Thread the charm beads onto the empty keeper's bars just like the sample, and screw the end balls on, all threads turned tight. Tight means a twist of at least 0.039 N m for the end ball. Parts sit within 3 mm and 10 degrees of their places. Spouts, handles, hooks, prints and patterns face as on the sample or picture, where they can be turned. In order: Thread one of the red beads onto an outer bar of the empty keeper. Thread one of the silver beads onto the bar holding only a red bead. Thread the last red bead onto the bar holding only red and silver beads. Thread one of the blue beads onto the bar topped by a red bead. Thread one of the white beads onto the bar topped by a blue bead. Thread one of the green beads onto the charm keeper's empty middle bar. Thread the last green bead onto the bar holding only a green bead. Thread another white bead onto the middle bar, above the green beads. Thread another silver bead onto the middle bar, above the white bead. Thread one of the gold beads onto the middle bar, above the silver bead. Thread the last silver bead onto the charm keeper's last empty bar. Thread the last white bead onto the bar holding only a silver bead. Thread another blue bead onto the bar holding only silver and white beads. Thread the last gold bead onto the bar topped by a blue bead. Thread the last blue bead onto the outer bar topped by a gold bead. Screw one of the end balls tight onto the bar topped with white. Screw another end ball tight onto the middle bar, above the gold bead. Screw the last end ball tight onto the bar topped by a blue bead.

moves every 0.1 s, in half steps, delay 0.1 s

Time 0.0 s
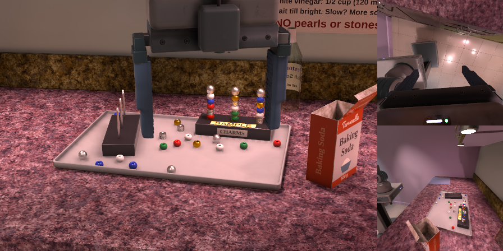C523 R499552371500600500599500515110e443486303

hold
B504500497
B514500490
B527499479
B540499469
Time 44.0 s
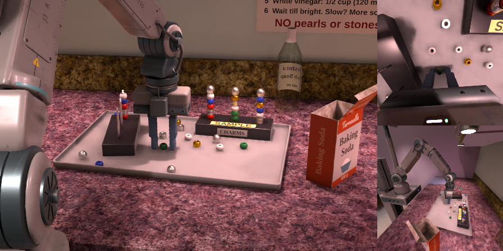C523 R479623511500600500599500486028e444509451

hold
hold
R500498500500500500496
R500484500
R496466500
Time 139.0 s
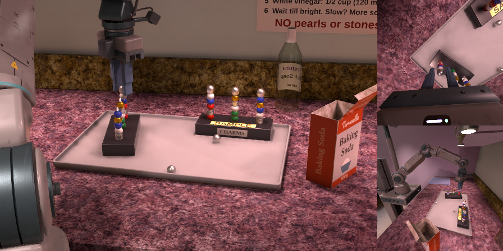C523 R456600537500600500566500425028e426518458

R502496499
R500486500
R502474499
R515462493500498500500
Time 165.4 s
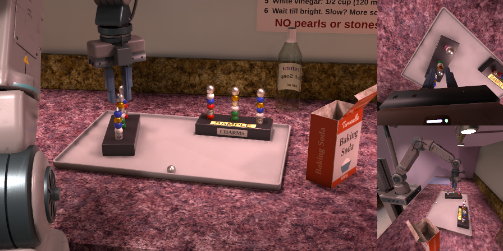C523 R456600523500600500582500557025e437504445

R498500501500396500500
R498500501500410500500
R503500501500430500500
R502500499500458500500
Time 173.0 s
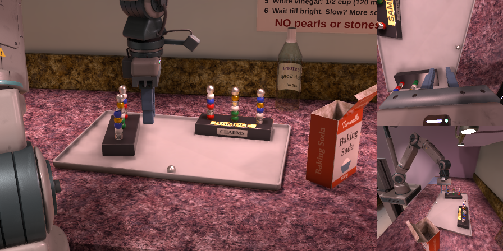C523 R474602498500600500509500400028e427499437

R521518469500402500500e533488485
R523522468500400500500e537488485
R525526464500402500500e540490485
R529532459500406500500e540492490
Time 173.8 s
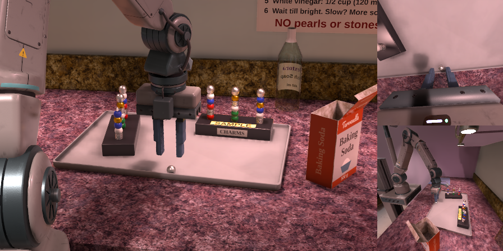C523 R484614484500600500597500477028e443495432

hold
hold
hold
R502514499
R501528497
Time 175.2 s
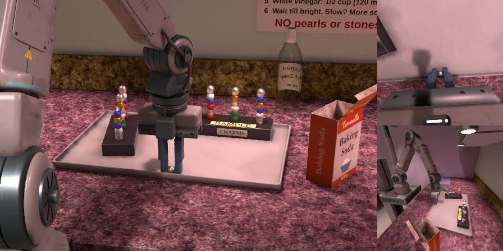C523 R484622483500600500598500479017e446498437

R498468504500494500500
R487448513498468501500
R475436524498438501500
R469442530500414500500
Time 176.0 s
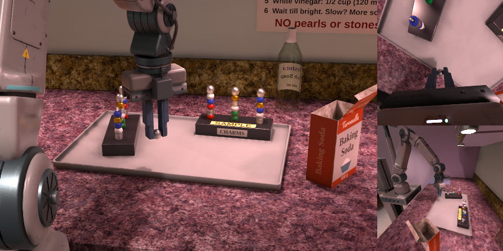C523 R476605490500600500583500555017e446493427

R473474528500396500500
R472476526500398500500
R472478526501398502500
R468478528501396502500
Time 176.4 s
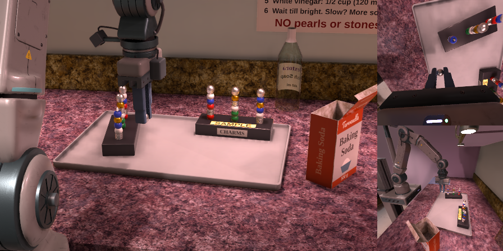C523 R470599496501600500520500598017e446492426

R464476533500398500500
R458474539500402500500
R454474544498410501500
R460484538500440500500
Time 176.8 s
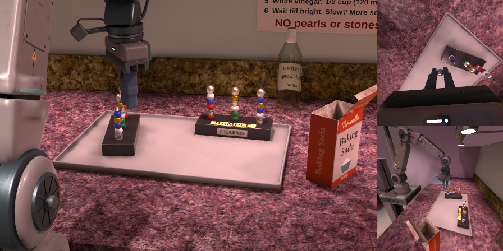C523 R462594503500600500447500585017e448493427

R472494526500472500500
R486498511500490500500
hold
R500500500
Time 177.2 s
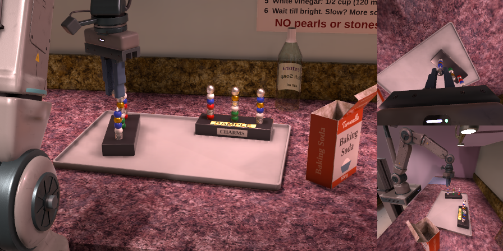C523 R456592509500600499424501566017e448495430

hold
R500502500
R500512500
R500522500
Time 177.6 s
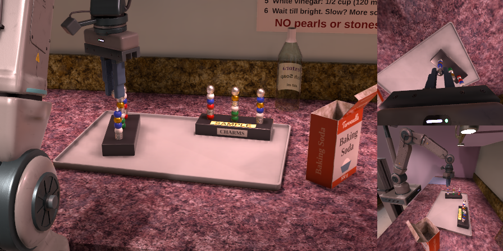C523 R456592509500600500424500566017e448495430

R502526499
R502522499
R500516500
R500514500
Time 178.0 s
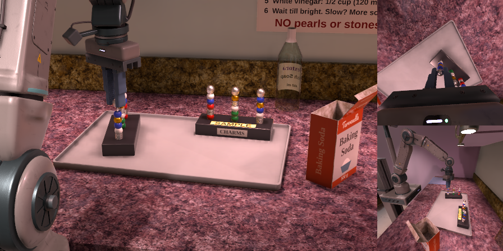C523 R456597509500600500425500566017e448496432

R500512500
R500508500501502502500
R500506500500516500500
R500506500500532500500
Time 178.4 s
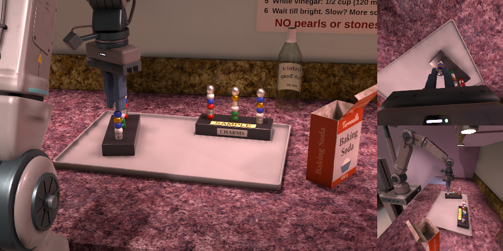C523 R456599509500600500426500567017e448496433

R498506501500556500500e481502504
R498506501500576500500
R498506501500594500500
R498506501500606500500
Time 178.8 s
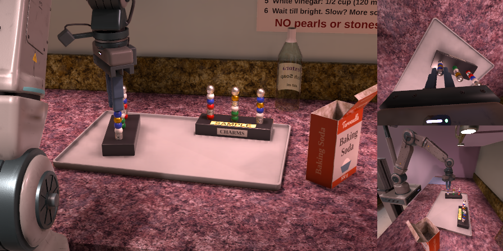C523 R456599509500600500463500593017e445496433

R498506501500612500500
R499506503500612500500
R499506503500612500500e471504510
R501506502500614500500
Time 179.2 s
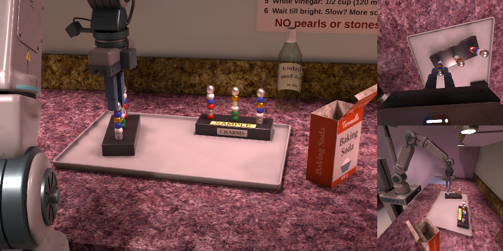C523 R456599510500600500543500590017e441497434

R501506502500614500500
R501506502500612500500
R501506502500612500500
R501506502500614500500e467508508
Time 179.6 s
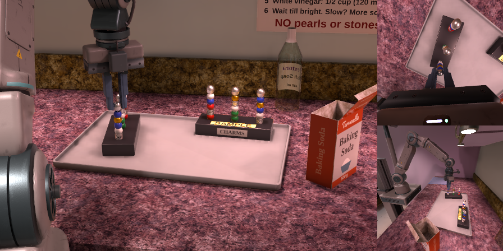C523 R456599510500600500596500528017e435497436

R500506500500614500500
R500506500500612500500
R502506499500612500500
R502506499500612500500
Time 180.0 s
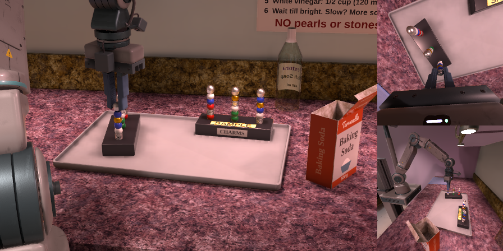C523 R456599510500600500585500448017e429499437

R502506499499612498500e462516511
R502506499499614498500
R502506499500614500500
R499506498500612500500
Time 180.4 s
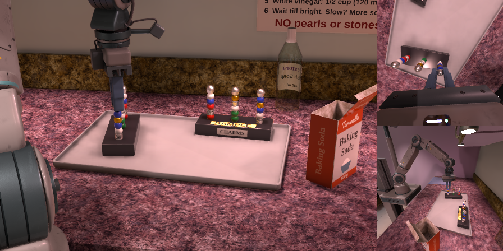C523 R457599510500600500518500402017e422501439

R499506498499612498500e457522514
R499506498500612500500
R499506498500612500500
R499506498500614500500
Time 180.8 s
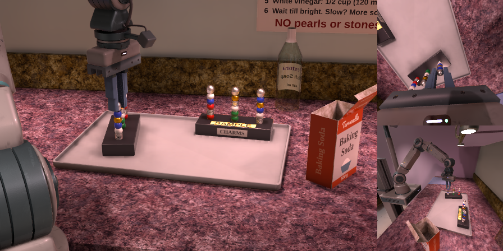C523 R457599509500600501440500420017e414505441

R499506498500614500500
R499506498498610501500e457536519
R499506498498598501500
R499506498499580498500
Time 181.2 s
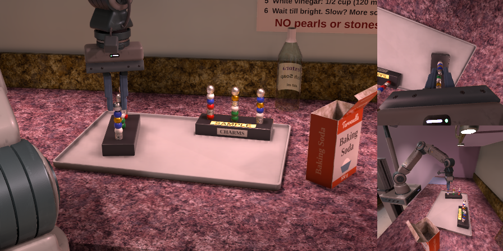C523 R456599509500600500401500490017e406511443

R499506498499558498500
R500506500498538501500
R500506500498518501500
hold
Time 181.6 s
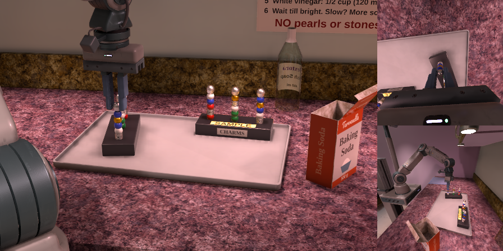C523 R456599509500600500404500527017e402515445

R500506500500502500500
hold
R500506500500500500510
R500506500500500500508
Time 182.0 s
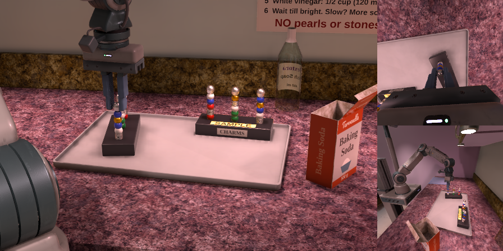C523 R456599509500600500404500528020e401515445

R500502500500494500500
R501496502500462500500
R502494503500426500500
R502496503500402500500
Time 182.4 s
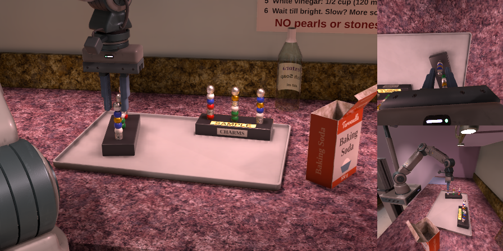C523 R456600510500600500400500509025e403514445

R501498502500392500500e532472488
R500500500500390500500
R500500500500388500500
R502500499500388500500
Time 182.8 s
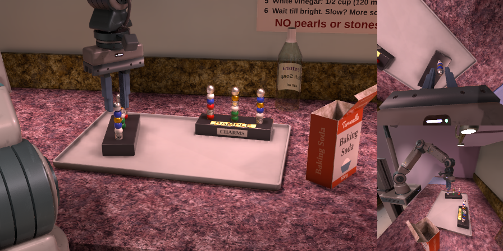C523 R456599510500600500424500434025e410508442

R500500500500388500500
R500500500500388500500e533482489
R500498500498388501500
R499500498498388501500
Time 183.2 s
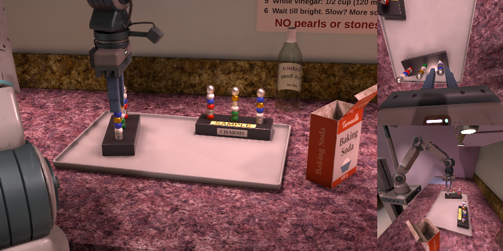C523 R456599510501600500499500400025e418503440

R500500500501388502500
R500500500501388502500
R500500500500388500500
R500500500500388500500e525492494
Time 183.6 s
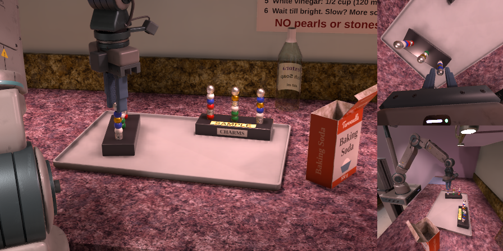C523 R456599510500600500574500433025e426500438

R500500500500388500500
R500500500500388500500
R502498499500390500500
R502500499500390500500
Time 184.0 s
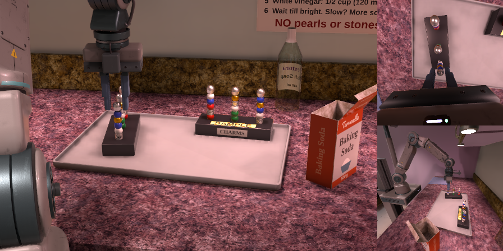C523 R456599510500600500599500511025e432498436

R500500500500388500500
R500500500500388500500
R500500500500392500500
R500500500500408500500e513500499
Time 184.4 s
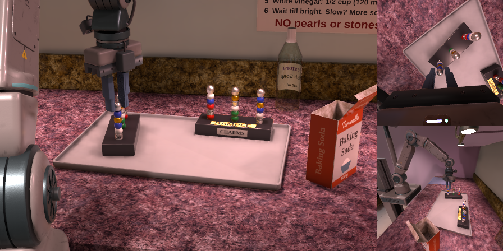C523 R456599510500600500559500581025e439497435

R500500500500428500500
R497500499500456500500
R500500500500480500497
R500500500500494500496
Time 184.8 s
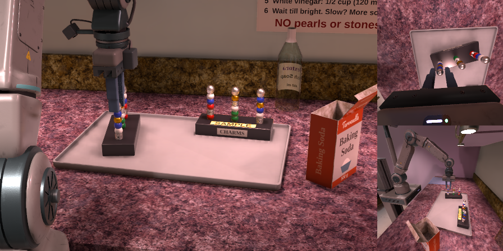C523 R456599510500600500517500599025e441496434

hold
R500500500500500500497
hold
R500500500500500500497
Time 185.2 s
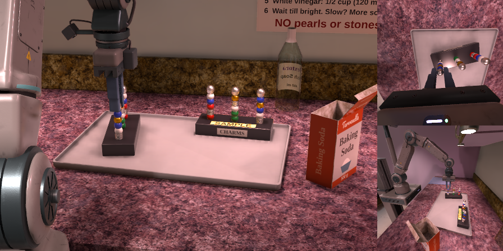C523 R456599510500600500516500599017e441496434

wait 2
R500500500500506500500
R500500500500528500500
R500500500500556500500
R500500500500584500500
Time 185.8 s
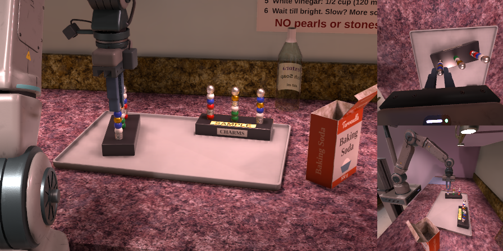C523 R456599510500600500524500597017e441496434

R500500500500606500500
R500500500500616500500
R500500500500616500500
R500500500500616500500e467506508
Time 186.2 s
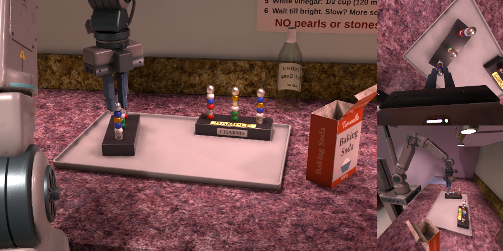C523 R456599510500600500583500555017e437497435

R500500500500616500500
R500500500500618500500
R500500500500618500500
R500500500500616500500
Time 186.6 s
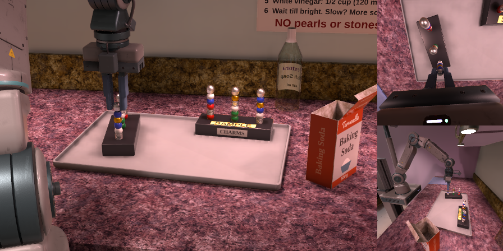C523 R456599510500600500596500471017e430498437

R500500500500616500500e463514508
R500500500500618500500
R500500500500618500500
R500500500500616500500
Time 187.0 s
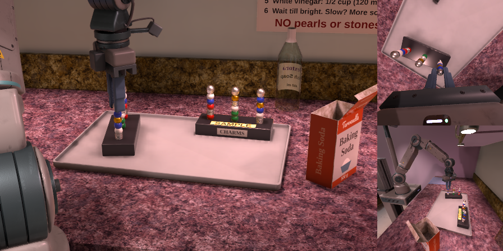C523 R456599510500600500539500408017e423501438

R500500500500616500500
R500500500499616498500
R500500500499618498500e455526515
R500500500500618500500
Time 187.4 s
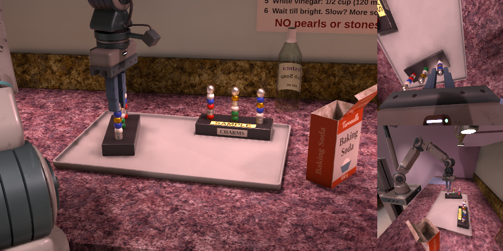C523 R456599510500600500454500411017e415505440

R500500500500616500500
R501500502500616500500
R501500502500614500500e459536518
R501500502500600500500
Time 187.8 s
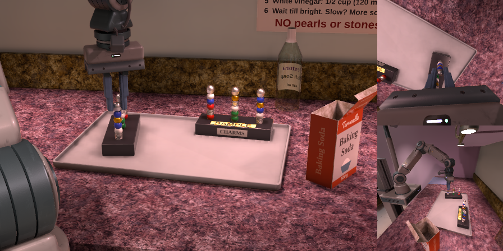C523 R456599509500600500402500479017e407510444

R501500502499580498500
R501500502499556498500
R501500502502534499500
R501500502502516499500
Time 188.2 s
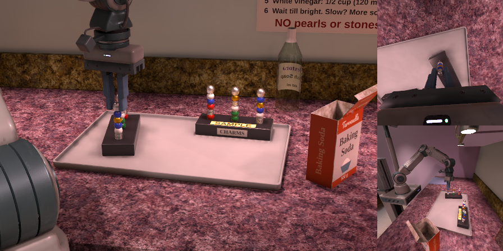C523 R456599509500600499408500539017e401516446

hold
R501500502500500500500
hold
R501500502500498500507
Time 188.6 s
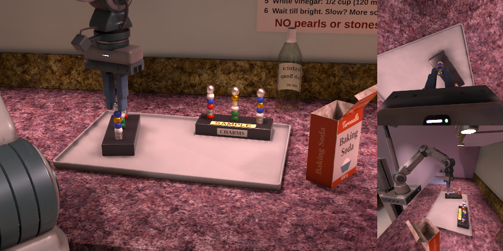C523 R456599510500600500411500546017e400517447

hold
hold
hold
R502500499500494500500
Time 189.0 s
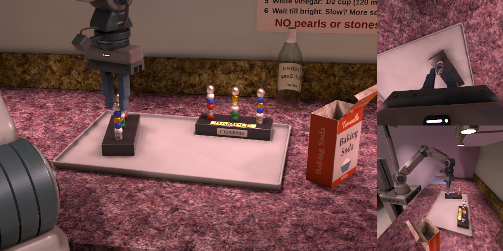C523 R456599510500600500411500546024e400517447

R500500500500462500500
R499500498500424500500
R501500497500400500500
R502500499500388500500e534470487
